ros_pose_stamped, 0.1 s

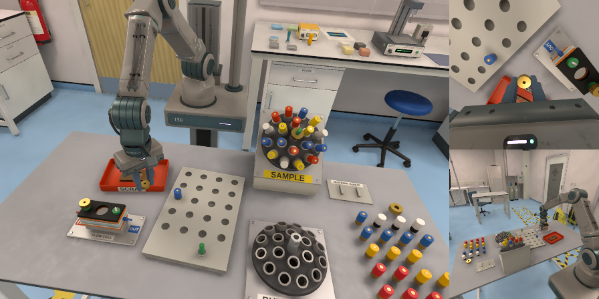R 625 -55 100, 0 0 -100, 72 -70 0, 25. Camera 1119 184 653, -77 -4 -63, -9 99 5
pose: {position: {x: 0.6253, y: -0.0546, z: 0.1005}, orientation: {x: 0.921, y: 0.388, z: 0.000, w: 0.002}}
gripper: {position: 0.0246}

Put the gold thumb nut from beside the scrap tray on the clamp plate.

pose: {position: {x: 0.6421, y: -0.0634, z: 0.1140}, orientation: {x: 0.834, y: 0.552, z: 0.000, w: 0.001}}
gripper: {position: 0.0168}
